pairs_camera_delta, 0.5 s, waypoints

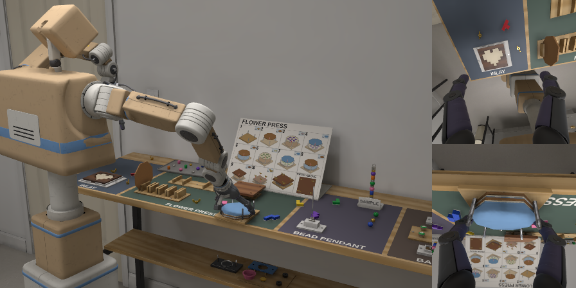R 73 232 1689, 33 63 71, -86 -12 50, 112, tips 0 -65 147, 0 63 147. L -451 -85 2009, 0 97 26, 78 16 -61, 126, tips 0 75 146, 0 -74 147. Base. Camera 692, -1 -97 -26

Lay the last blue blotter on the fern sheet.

R: position x=+0 y=+0 z=+0 rotation rx=+0.3 ry=-0.2 rz=+0.4 grip=+14 thumb thumb_x=+0 thumb_y=-8 thumb_z=+0 index index_x=+0 index_y=+8 index_z=+0 | L: position x=+0 y=+0 z=+0 | base forward=+0 left=+0 turn_left=+0.0
